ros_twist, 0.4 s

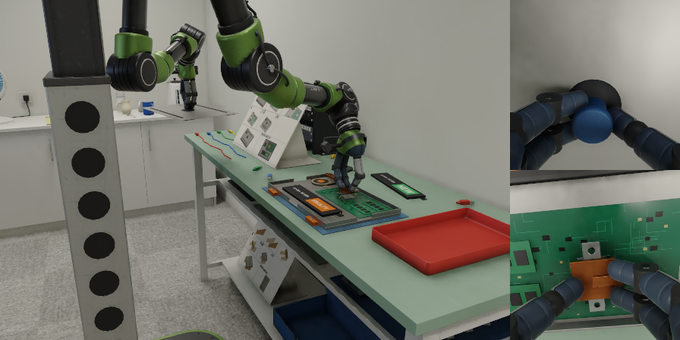R 528 -107 48, 0 0 -100, 0 100 0, 19, tips 0 -17 145, 12 18 147, -12 18 147. L 235 467 213, 0 0 -100, -8 100 0, 12, tips 0 15 144, 12 -14 146, -12 -13 145. Base. Camera -120 -993 423, 37 88 -30, 92 -39 -1

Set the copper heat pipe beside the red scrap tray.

right_twist: {linear: {x: -0.026, y: -0.063, z: 0.091}, angular: {x: 0.00, y: 0.00, z: 0.05}}
right_gripper: {position: 0.004}
right_thumb: {thumb_x: 0.000, thumb_y: 0.000, thumb_z: 0.000}
right_index: {index_x: 0.000, index_y: 0.000, index_z: 0.000}
right_middle: {middle_x: 0.000, middle_y: 0.000, middle_z: 0.000}
left_twist: {linear: {x: 0.000, y: 0.000, z: 0.000}, angular: {x: 0.00, y: 0.00, z: 0.00}}
left_gripper: {position: 0.000}
left_thumb: {thumb_x: 0.000, thumb_y: 0.000, thumb_z: 0.000}
left_index: {index_x: 0.000, index_y: 0.000, index_z: 0.000}
left_middle: {middle_x: 0.000, middle_y: 0.000, middle_z: 0.000}
cmd_vel: {linear: {x: 0.000, y: 0.000}, angular: {z: 0.000}}
